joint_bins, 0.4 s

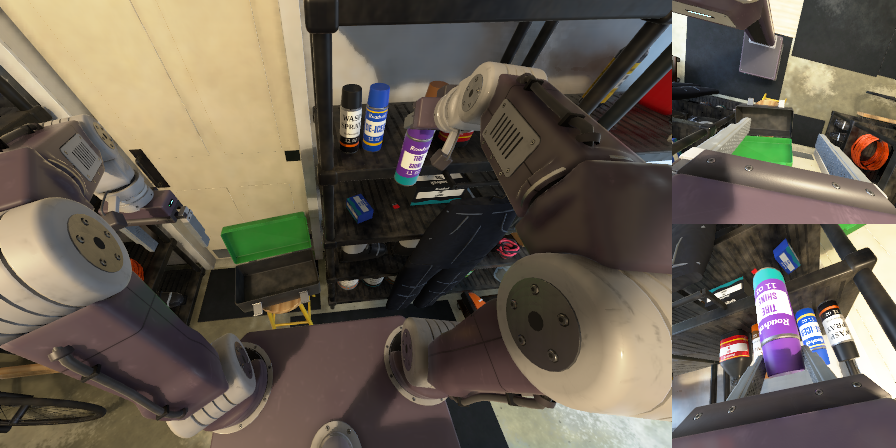R joints 11 -12 102 5 34 -6, 494 -261 1540, 82 -11 -56, 14 99 1, 59. L joints 27 7 96 0 77 -27, 345 333 1360, 0 0 -100, 0 100 0, 110. Torso joints 890. Head -6 52. Camera 16 -8 1804, 61 -6 -79, -10 -99 0

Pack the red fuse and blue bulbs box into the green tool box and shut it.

130 144 110 131 130 125 114 128 128 128 128 128 128 255 128 128 128
